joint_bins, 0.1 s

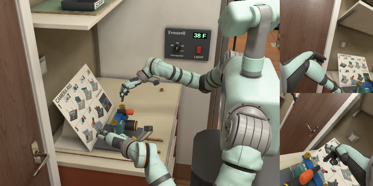R joints 15 46 -4 116 77 -75 26, 475 -262 239, 22 21 -95, 87 39 29, 0, tips 41 74 76, 12 55 108, 5 37 62. L joints 11 32 -18 130 46 -53 83, 434 87 294, 26 -86 -45, -95 -16 -25, 81, tips 13 10 103, 18 -89 104, 3 -89 105. Torso joints 392. Base. Camera 166 956 952, 17 -86 -48, -98 -19 -1

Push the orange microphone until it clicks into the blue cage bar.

129 128 128 116 152 128 96 0 128 127 128 128 128 128 128 128 128 128 128 128 128 128 128 128 255 128 128 128 128 128 128 128 128 128 128 128 128 128
